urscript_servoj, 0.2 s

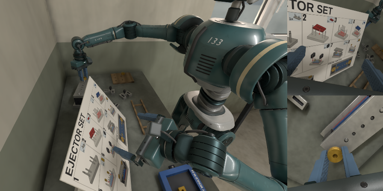R joints 84 43 -99 52 -85 77 -130, 583 -402 961, 0 0 -100, 66 75 0, 26. L joints 1 42 6 128 -97 63 -12, 429 190 1093, 52 -75 -40, -71 -64 28, 110. Torso joints 484. Base. Camera 501 458 1424, -28 -76 -58, -95 30 7
servoj([1.4726, 0.7497, -1.7273, 0.9033, -1.4922, 1.3466, -2.2723]) # right
rq_move(194) # right
servoj([0.0185, 0.7296, 0.1069, 2.2265, -1.6886, 1.0985, -0.2123]) # left
rq_move(0) # left
set_torso([0.484])
set_base([0.000, 0.000, 0.0000])

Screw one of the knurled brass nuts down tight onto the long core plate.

servoj([1.4635, 0.7459, -1.7273, 0.8977, -1.4933, 1.3384, -2.2736]) # right
rq_move(255) # right
